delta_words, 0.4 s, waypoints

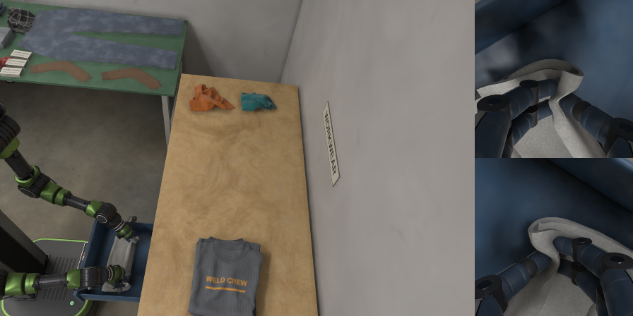R -360 1730 450, 17 99 0, -82 14 -55, 0, tips 0 -10 145, 12 7 147, -12 5 147. L -355 1729 655, 17 98 0, 79 -14 -59, 0, tips 0 12 145, 12 -4 146, -12 -4 146. Base. Camera 2432, 8 82 57, 99 -10 0

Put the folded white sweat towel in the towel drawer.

R right 11 down 2 tipleft 2t500528483i500478488m500477488 L right 12 down 2 tipleft 2t500472484i500521488m500522487 B500500500
